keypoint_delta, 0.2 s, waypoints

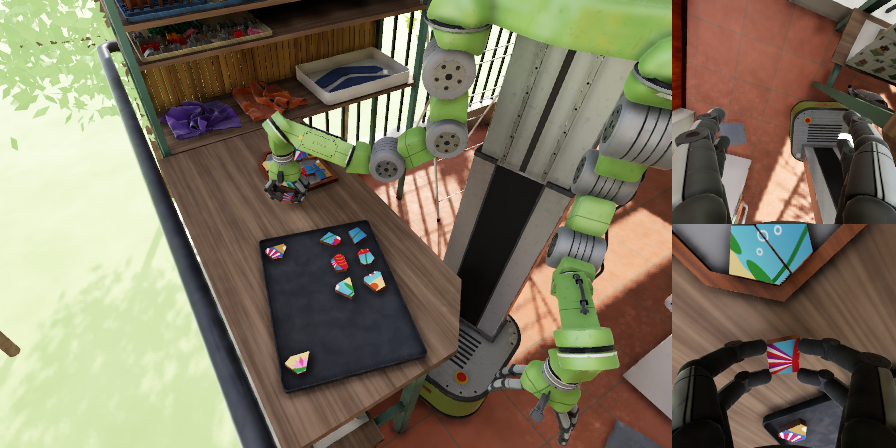R -157 829 924, 1 100 -1, 98 -1 -19, 29, tips 18 -24 130, 18 22 130, -18 22 131, -18 -22 131. L 390 833 291, 0 100 0, -73 0 68, 126, tips 18 74 147, 18 -74 147, -18 -74 147, -18 74 147. Base. Camera 872, -1 72 70, 100 1 0

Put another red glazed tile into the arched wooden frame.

R488501618513500485484501519t500507497i500488495m500487494r500513494 L500500500 B500500500
